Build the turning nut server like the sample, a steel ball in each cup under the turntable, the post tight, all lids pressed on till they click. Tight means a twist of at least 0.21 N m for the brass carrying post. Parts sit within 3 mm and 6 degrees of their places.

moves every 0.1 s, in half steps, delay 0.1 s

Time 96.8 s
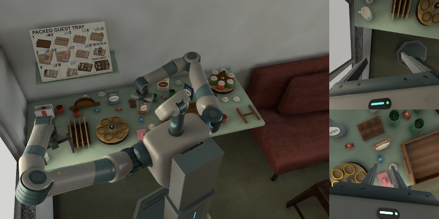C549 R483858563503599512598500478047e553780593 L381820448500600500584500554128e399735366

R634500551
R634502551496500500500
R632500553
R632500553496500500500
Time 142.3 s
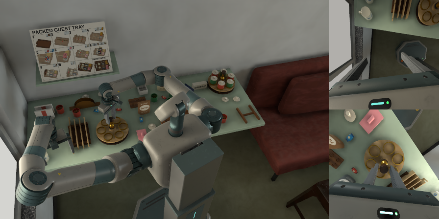C549 R430859540500600500453500412042e509792574 L381820448500600500584500554128e399736366

R502498500500354500500
R502498500502354500500
R502498498502354500500
R502498498502354500500
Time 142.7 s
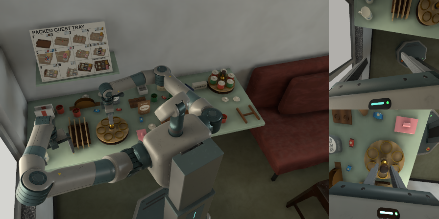C549 R430859540500600500535500406042e509792574 L381820448500600500584500554128e399736366

R502498498500356498500
R504498500500356498500
R504498500500354498500
R504498500500354500500
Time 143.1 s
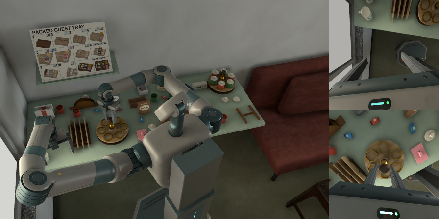C549 R430859540500600500593500464042e508791574 L381820448500600500584500554128e399736366

R502498500500354500500
R502498500502354500500
R502498500502354500500
R502498500502354500500
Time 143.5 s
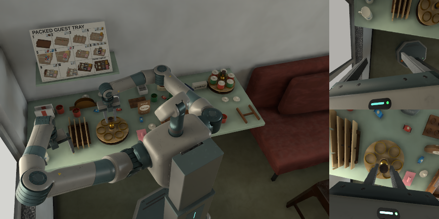C549 R430859540500600500588500547042e509791574 L381820448500600500584500554128e399736366

R502498500500354498500
R504498500500372498500
R504498500500416500500
R504498498500460500484
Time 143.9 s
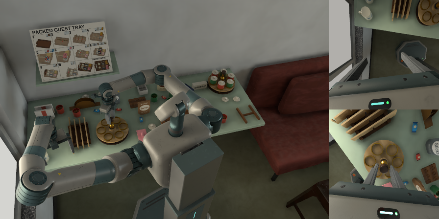C549 R430859540500600500525500597042e508790574 L381820448500600500584500554128e399736366

hold
hold
R502498500
R502498500500518500500
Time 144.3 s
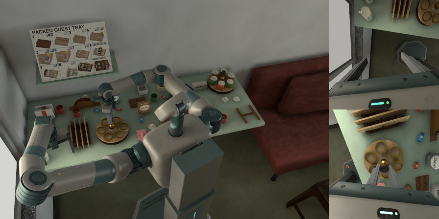C549 R430859540500600500507500600031e509790574 L381820448500600500584500554128e399736366

R502498500500560502493
R502498500500604502504
R502498500500634502500
R502498500500644500500
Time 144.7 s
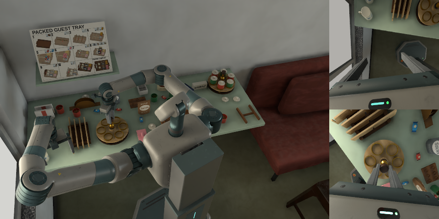C549 R430859540500600500543500590031e509790574 L381820448500600500584500554128e399736366

R502498500500646500500
R502498502500646502500
R502498502500646502500
R504498502500646502500
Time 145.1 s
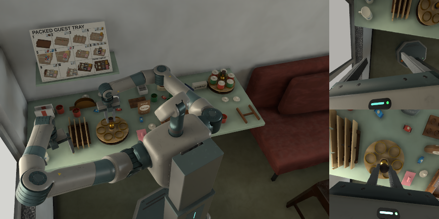C549 R430859540500600500596500527031e508791574 L381820447500600500584500554128e399736366

R504498502500646502500
R504498502500646502500
R504498502500646502500
R504498502500646502500
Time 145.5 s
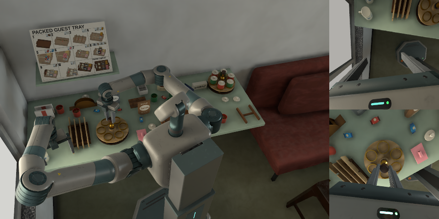C549 R430859540500600500584499446031e508791574 L381820447500600500584500554128e399736366

R504498502502646502500
R506498500502646502500
R506498500502646500500
R506498500500646500500
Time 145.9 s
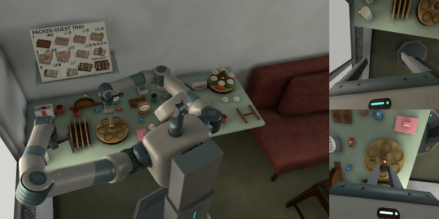C549 R430859540500600500515500401031e508792574 L381820448500600500584500554128e399736366

R506498500500646500500
R506498500500646500500
R506498500500646500500
R506498498500646500500
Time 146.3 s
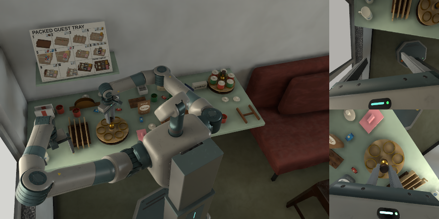C549 R430859540500600500435500424031e509792574 L381820448500600500584500554128e399736366

R506498498498646500500
R504498498498646502500
R504498498498646502500
R504498498500628502500
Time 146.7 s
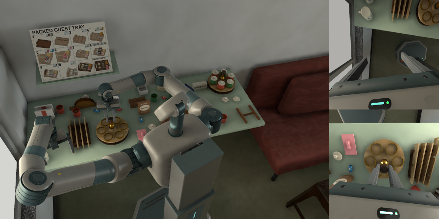C549 R430859541500600500400500498031e508793574 L381820448500600500584500554128e399736366

R504498498500584502500
hold
R504498498500512502500
hold
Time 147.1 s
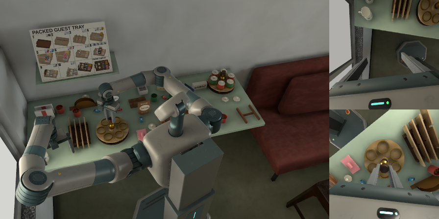C549 R430859540500600500410500544031e508793574 L381820448500600500584500554128e399736366

hold
R504498498500500500514
R504498498500498500511
hold
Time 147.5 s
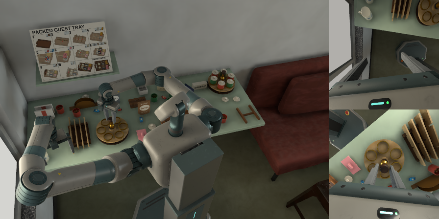C549 R430859540500600500411500545045e509793574 L381820448500600500584500554128e399736366

R502498500
R502498500500496502500
R502498500500462500500
R502498500500416500500
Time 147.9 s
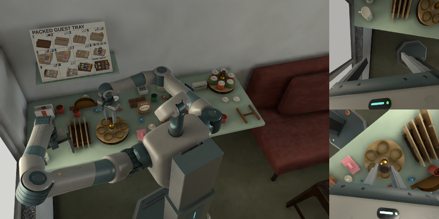C549 R430859540500600500410500543042e509793574 L381820448500600500584500554128e399736366

R502498500500378500500
R502498500500360500500
R502498498502356500500
R502498498502354500500
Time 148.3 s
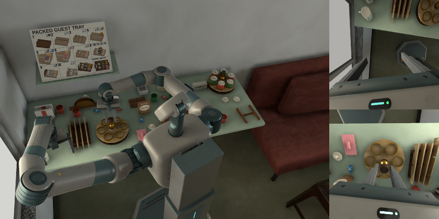C549 R430859540500600500403500477042e509793574 L381820448500600500584500554128e399736366

R504498498500354500500
R504498500500354500500
R504498500500354500500
R502498500500354500500
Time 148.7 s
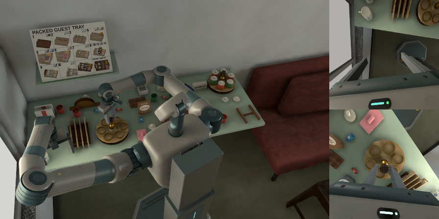C549 R430859540500600500453500412042e508792574 L381820448500600500584500554128e399736366

R502496500500354500500
R502496500500354500500
R502498498500354500500
R502498500502354500500
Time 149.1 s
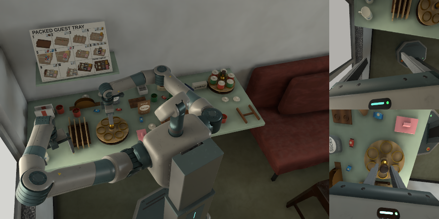C549 R430859540500600500535500406042e509791574 L381820448500600500584500554128e399736366

R502498500502354500500
R502498500502354500500
R504498498500356498500
R504498500500356498500
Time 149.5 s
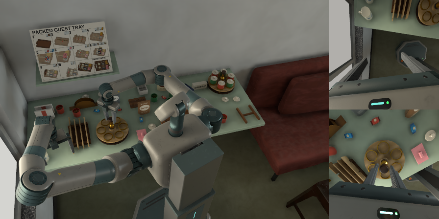C549 R430859540499600500594501465042e509791574 L381820448500600500584500554128e399736366

R504498500500354498500
R502498500502354500500
R502498500502354500500
R502498500502354500500
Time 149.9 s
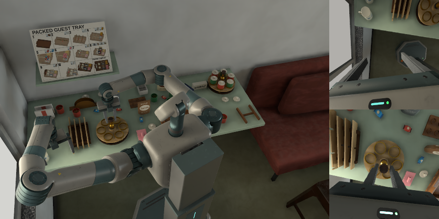C549 R430859540500600500588500547042e509791574 L381820448500600500584500554128e399736366

R502498500500354498500
R504498498500358498500
R502498498500392500500
R504498498500438500484
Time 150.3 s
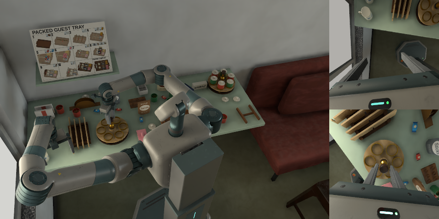C549 R430859540500600500517500598042e508790574 L381820448500600500584500554128e399736366

hold
hold
hold
R504498500500504500493
R502498500500538500504
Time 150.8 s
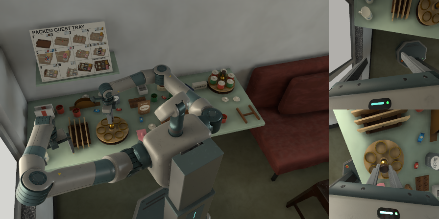C549 R430859540500600500507500600031e509790574 L381820448500600500584500554128e399736366

R502498500500584500500
R502498500500624502500
R502498500500640502500
R504498500500644502500
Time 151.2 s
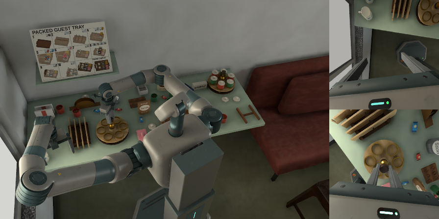C549 R430859540500600500552500585031e508790574 L381820447500600500584500554128e399736366

R504498500500646502500
R504498500500646502500
R504498500498646502500
R504498500498646502500
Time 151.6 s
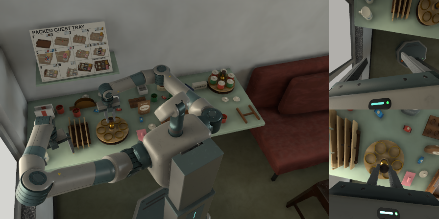C549 R430859540500600501599500517031e508791574 L381820448500600500584500554128e399736366

R504498500500646502500
R504498500500646502500
R504498500500646502500
R504498500500646502500
